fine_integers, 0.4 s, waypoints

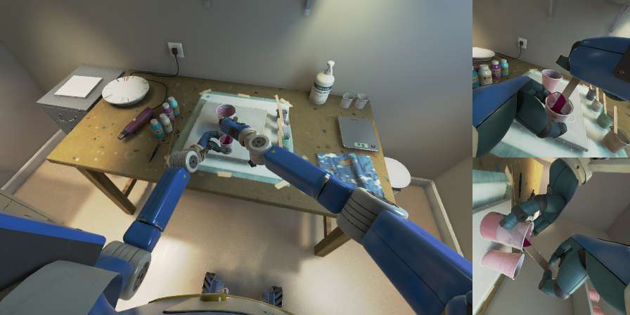R 708 130 230, 92 6 -38, 2 97 22, 6, tips 18 29 107, 19 57 107, 6 44 67. L 656 155 151, 43 -70 -56, -85 -52 0, 47, tips 15 -14 124, 21 -76 125, 4 -76 125. Camera 127 14 789, 59 11 -80, 18 -98 0
70775,13013,22980,1716,19576,2052,627,1817,2883,10714,1933,5650,10733,630,4371,6713,65645,15459,15050,21218,-11971,11228,4700,1547,-1376,12413,2077,-7584,12518,409,-7568,12522

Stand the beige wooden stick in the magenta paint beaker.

70763,13032,22973,1714,19577,2054,672,1814,2781,10714,1920,5751,10729,631,4370,6724,65629,15467,15065,21218,-11971,11231,3245,1636,-2562,12299,2114,-6856,12423,426,-7131,12427
